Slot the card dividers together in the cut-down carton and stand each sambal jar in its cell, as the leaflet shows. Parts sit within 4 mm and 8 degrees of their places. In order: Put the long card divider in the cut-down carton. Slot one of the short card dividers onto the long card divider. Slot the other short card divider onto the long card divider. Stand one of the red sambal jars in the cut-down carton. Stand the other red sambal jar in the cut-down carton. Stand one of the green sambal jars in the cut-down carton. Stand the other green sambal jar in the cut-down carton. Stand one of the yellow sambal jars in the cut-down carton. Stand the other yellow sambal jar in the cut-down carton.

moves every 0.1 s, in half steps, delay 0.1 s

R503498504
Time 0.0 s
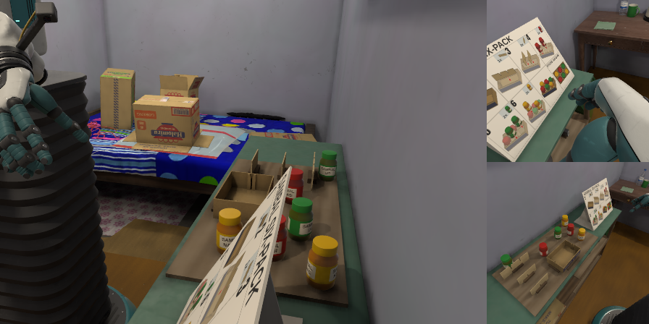C521 R437543377565576495496497400096t515488623i521606624m504606625r487607622l472604602e338548401

B502503502
B506511509
B511522517
B516533525
B521543532
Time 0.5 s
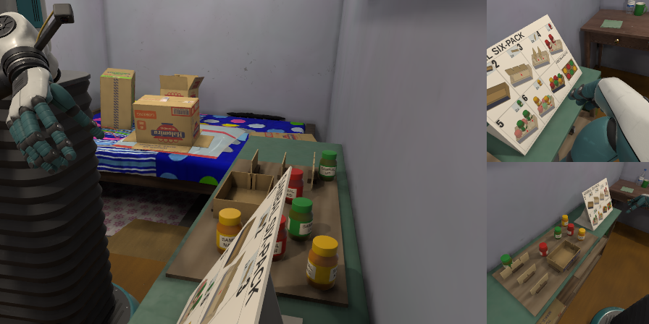C521 R445544385565576498499498400096t515488623i521606624m504606625r487607622l472604602e344549406

B524551538
B526556542
B527558544
B528559545
B527557543
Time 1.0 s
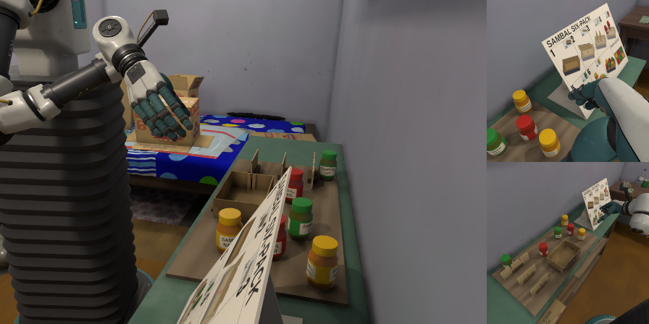C521 R479543428565576507514497401096t515488623i521606624m504606625r487607622l472604602e373549430

B524551539
B521546535
B518537529
R494496499 B513526520
B508515512
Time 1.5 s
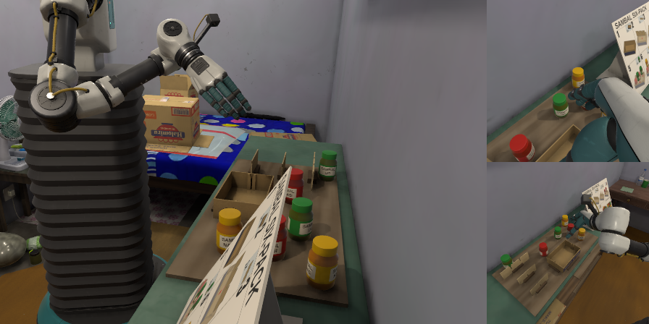C521 R502543468563576515527497404096t515488623i521606624m504606625r487607622l472604602e397548457

hold
hold
hold
hold
hold
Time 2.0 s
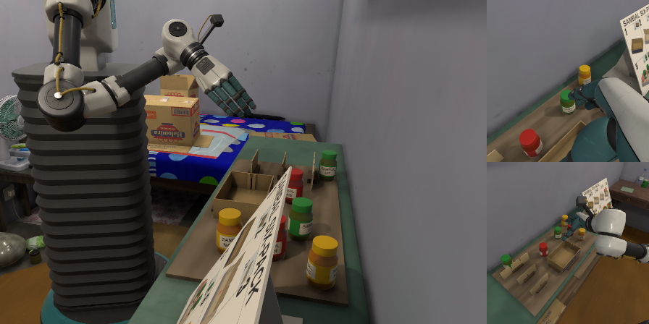C521 R503544470563576517528498404096t515488623i521606624m504606625r487607622l472604602e401547460

hold
hold
hold
hold
hold
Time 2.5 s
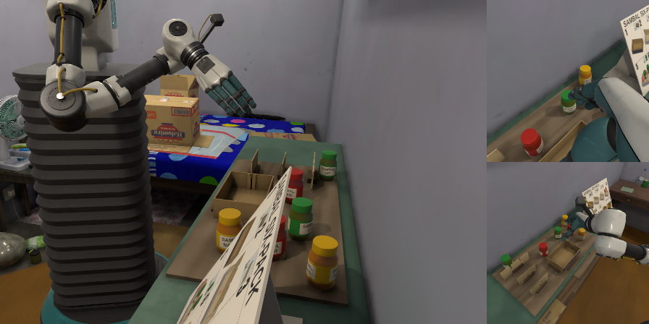C521 R503543471563576516528497404096t515488623i521606624m504606625r487607622l472604602e401548461

hold
hold
Ri501500500r500495501
Rm501500500r500472499l501485506
Ri502500500m502500500r501440477l505454502
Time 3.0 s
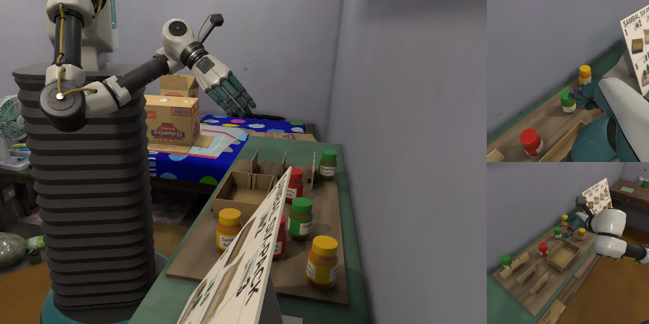C521 R503543471563576516528497404096t515488623i522606624m504606625r487604622l472604602e401548461

Rr502440452l507436478
Rr504464447l506451454
Rl504479458
Rr500500487l501499476
Rl500501492
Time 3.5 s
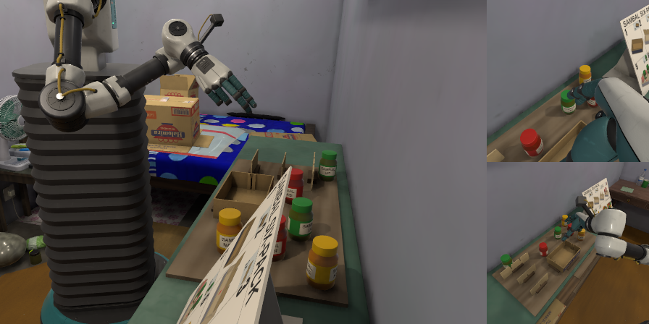C521 R503543471563576516528497404096t515488623i523606624m506606625r490540568l478538565e401548461

R507500505498498502500t500509501i501487501m500491500r500500499
R524506514491492507500t500512501i501485501m500488500
R541510521486484512500t500512501i500487500m500488500
R554514529481480515500t500512500i500489500m500488500l501501500
R558516530479478517500t500513500i500488500m500488500
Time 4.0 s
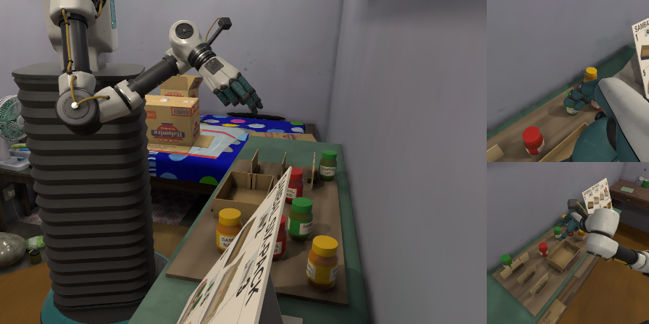C521 R508545473558580516535493407077t515500624i524590625m506594625r490540566l478538560e406553470

R558516530477478517500t500513500i500487500m500488500
R558514528477476517500t500512500i500488500m501488500
R556516527479476517500t500511500i500488500m501488500
R556516527479478517500t500510500i500488500m500488500
R556516527479478517500t500509500i500489500m500488500
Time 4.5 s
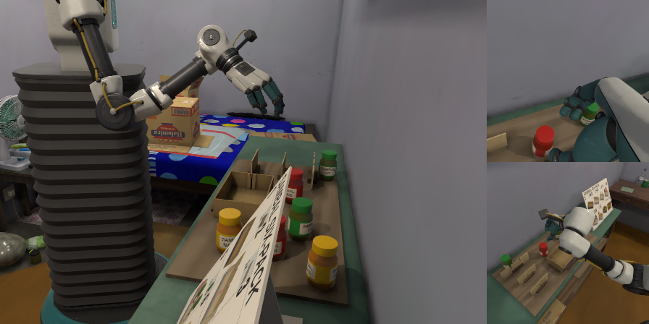C521 R523551480542590510555484418040t515518624i524571625m507575625r490540566l479539560e421558490

R558516530477478517500t500509500i500495500m500489500
R556516529477478515500t500509500i500496500m500495500
R554516529479478515500t500504500m500496500
R554516529479478517500t500504500
R554516527479478517500t500503499i500497499m500496499r500500499l500500499
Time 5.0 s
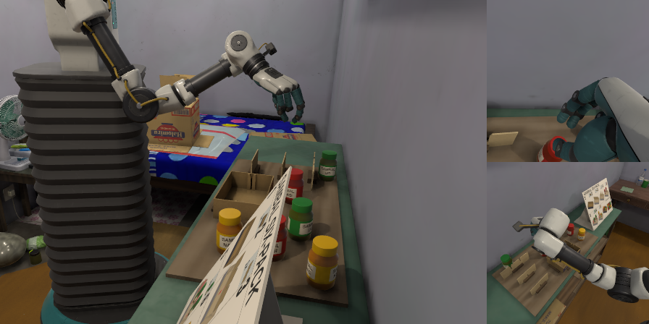C521 R537556486527596499572479434019t515529625i524562626m506564626r490540566l479539560e434555503

R554518529479476517500t500502500i500500499m500499500l500499500
R550520526479478515500i500501500
R546522526479478515500
R541526523477478515500
R537530522479476517500l500501500
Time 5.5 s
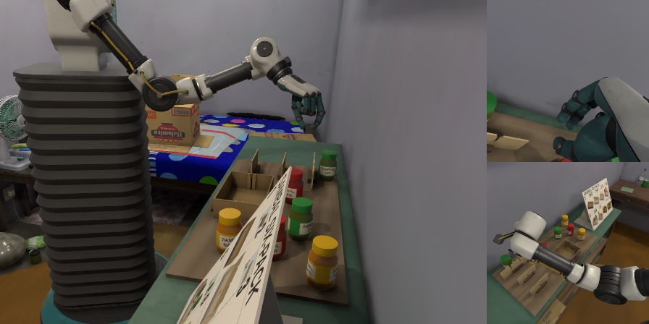C521 R551563492512598484587481455016t515531624i524563625m506562625r490540566l479538560e447546513

R529536519479476517500
R524540516479478515500
R516546513479478515500r500500501
R511550510479478515500
R507550507482480513500
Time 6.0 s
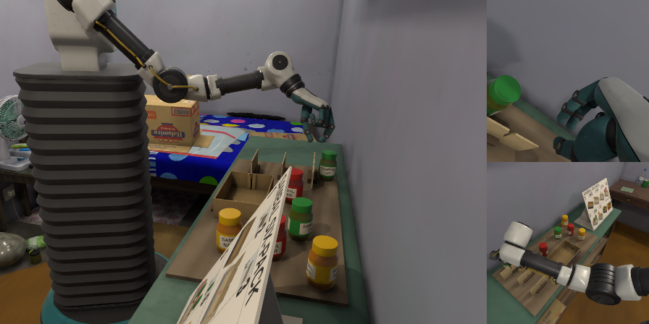C521 R556573495503595469596488474016t515531625i524563625m506562625r490540566l478539560e452542517

R501548504489486508500
R499538504493494503500
R498518502
R497504504500500500500
hold
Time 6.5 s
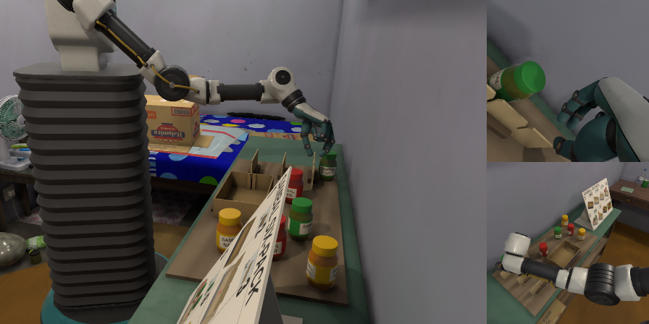C521 R557582495501593462598492483016t515531625i524563625m506562625r490540566l478539560e453541518

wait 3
R498494502
R496492501
R496492501
hold
hold
R498512502
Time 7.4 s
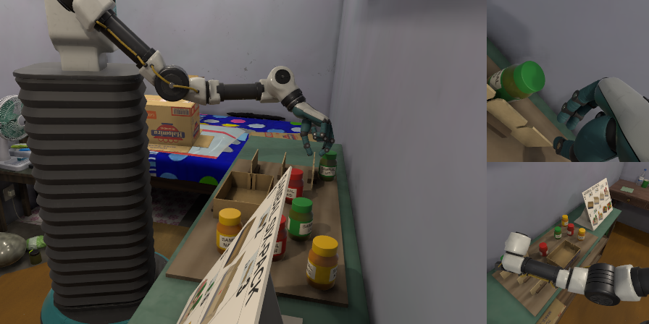C521 R557582495501593462598492483016t515531625i524563625m506562625r490540566l478539560e453541518

R498528502
R496542501
R498542502
R496540501
R498532500t500505500i500495500m500495500
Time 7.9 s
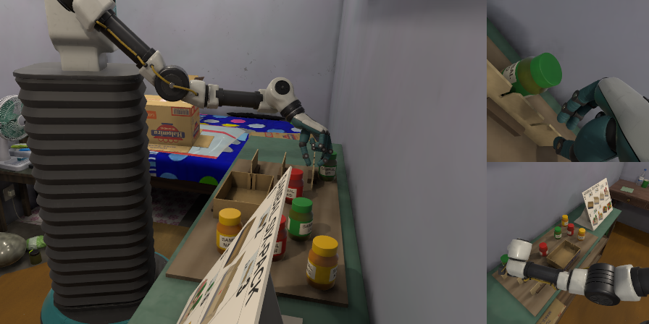C521 R557591495501593462598492483016t515531625i524563625m506562625r490540566l478539560e453541518

R498520500
Rt500505500i500495500m500494500
R498498502t500505500i500495500m500494500
Rt500505500i500495500m500494500
Rt500505500i500494500m500495500
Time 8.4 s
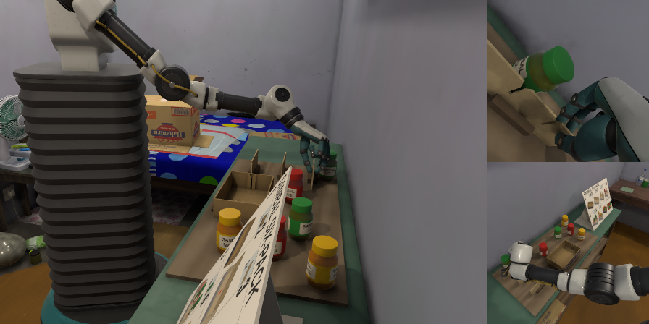C521 R557595495501593462598492483002t515538625i524555626m507554626r490540566l478539560e453541518

Rt500502499i500498499m500498499
R498496502t500507498i499498499m499497498r500500499l501500499
Rt501512496i498497498m499495497r500500497l501500497
Rt501514495i498495498m499494497
R498492502m500493496r500500497
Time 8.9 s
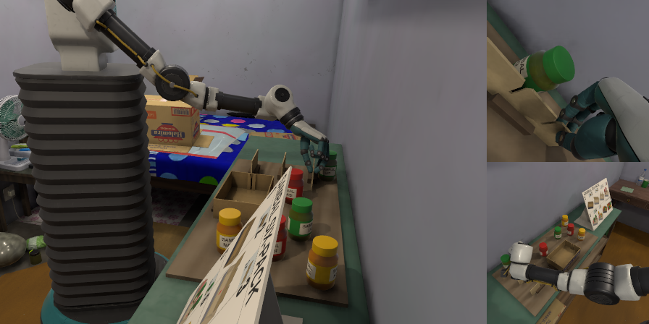C521 R557595495501593462598492483000t515540625i523554625m506553626r490540565l479539558e453541518

R498472502i499494498m500492496r500500497l501500498
R498450502l501500498
R496430501r500500497l500500498
R490422496t501513495r500500497l500500498
R476410484
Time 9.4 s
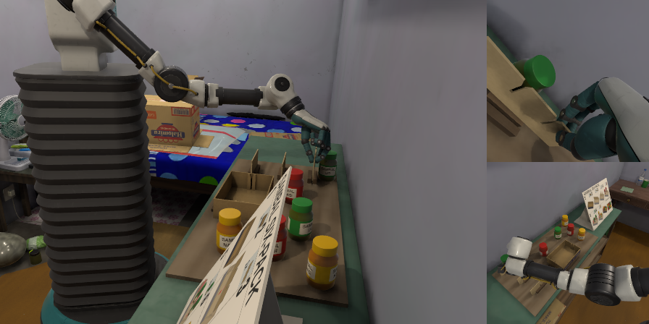C521 R556585495501593462598492483000t515540624i523553625m507553625r490540561l479540555e452542518

R459408465r500501497l500501498
R436430445
R416460430
R408486420r500501499l500501498
R406496418
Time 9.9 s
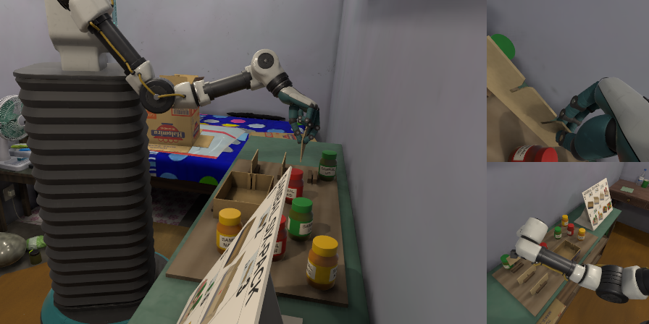C521 R543570483501593462598492483000t515540624i523553625m507553625r490541558l478541553e444549510

R406504418
R404504418r499501499
R406504420
R406504420
R407510422
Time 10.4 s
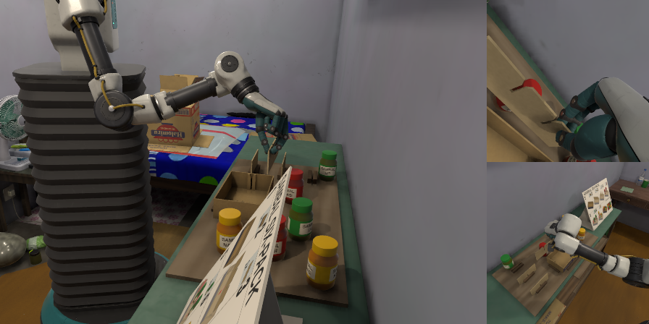C521 R519571462501593462598492483000t515540624i523553625m507553625r490542556l478541551e423556484

R416518430500500500500
R443534454
R471544479
R492532497
hold
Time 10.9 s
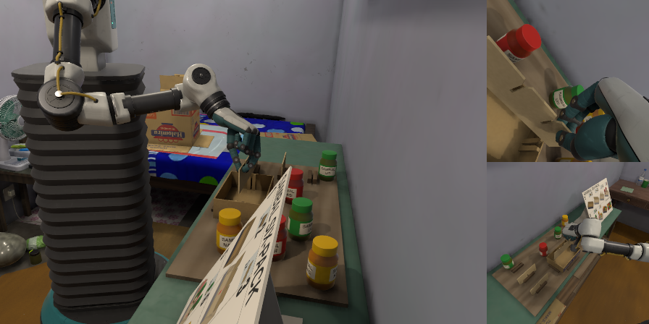C521 R504579450502593462598492483000t515540624i523553625m507553625r490542556l478541551e402547459

R502500502
hold
hold
hold
hold
